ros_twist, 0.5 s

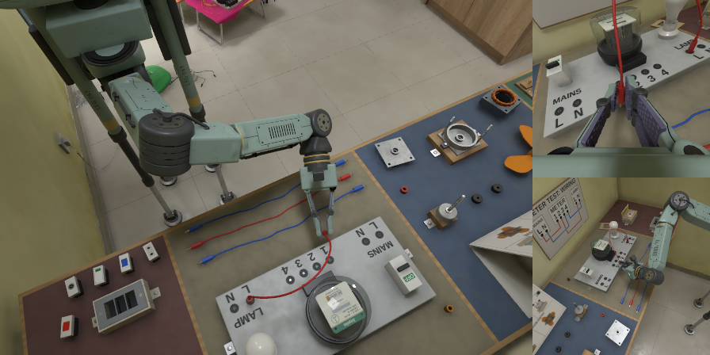R 714 348 84, 86 -20 -47, -31 -94 -15, 13. Base. Camera 958 147 836, -49 13 -86, 33 94 -4

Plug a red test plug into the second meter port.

twist: {linear: {x: 0.035, y: -0.067, z: 0.002}, angular: {x: -0.34, y: -0.49, z: 0.30}}
gripper: {position: 0.000}
cmd_vel: {linear: {x: 0.000, y: 0.000}, angular: {z: 0.000}}
